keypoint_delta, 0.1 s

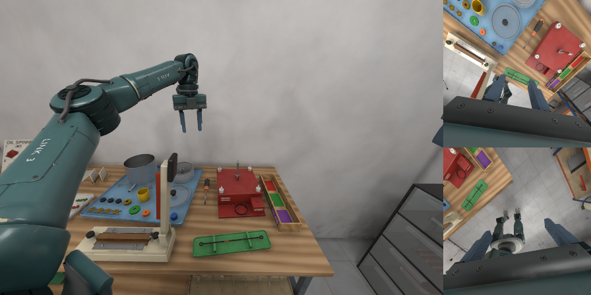R 318 61 135, 0 100 0, 91 0 -42, 110. L -111 170 536, 1 100 -2, 93 0 36, 48. Base. Head 25 25. Camera 1448, 0 42 91, 100 0 0

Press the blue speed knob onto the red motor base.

R501500500 L501500500 B500500500 E499500
